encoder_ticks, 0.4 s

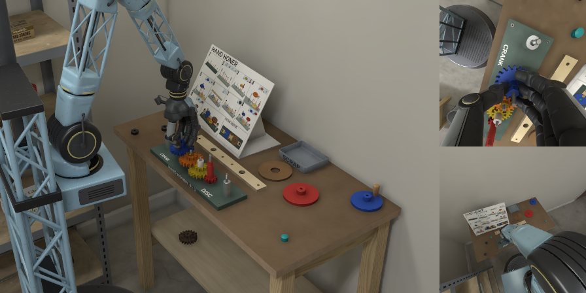R joints -6 14 10 139 -7 27 -4, 459 106 93, 2 -1 -100, 90 44 1, 15, tips 0 -18 176, 30 11 176, 0 20 178, -30 10 176. Torso joints 494. Base. Camera -333 -1745 1321, 39 76 -53, 89 -46 0
1982,2205,2167,3629,1964,2354,2007,15,0,-18,176,30,11,176,0,20,178,-30,10,176,494,0,0,2048

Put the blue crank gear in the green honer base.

1983,2205,2167,3628,1964,2355,2006,15,0,-19,176,30,11,176,0,21,178,-30,11,176,494,0,0,2048
